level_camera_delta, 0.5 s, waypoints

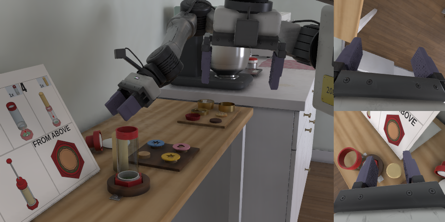R -119 272 964, -65 57 -49, -60 0 80, 49. L 113 126 634, -6 100 8, 99 7 -14, 94. Base. Camera 1312, 0 28 96, 100 1 0

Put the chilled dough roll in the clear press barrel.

R498550500500500500497 L500500500
